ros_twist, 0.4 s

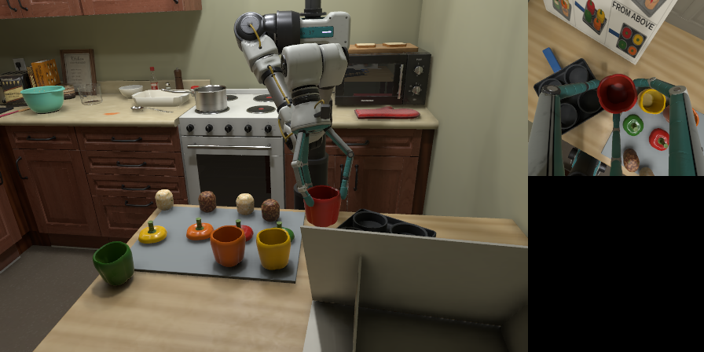R 617 -17 165, 39 15 -91, -10 -97 -21, 72, tips 0 -40 199, 38 22 199, -37 22 199. Base. Camera 1356 -89 544, -91 -7 -40, -5 100 -4

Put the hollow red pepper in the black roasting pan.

twist: {linear: {x: 0.001, y: 0.228, z: -0.023}, angular: {x: 0.01, y: -0.01, z: 0.41}}
gripper: {position: 0.057}
thumb: {thumb_x: 0.000, thumb_y: 0.000, thumb_z: 0.000}
index: {index_x: 0.000, index_y: 0.000, index_z: 0.000}
middle: {middle_x: 0.000, middle_y: 0.000, middle_z: 0.000}
cmd_vel: {linear: {x: 0.000, y: 0.000}, angular: {z: 0.000}}
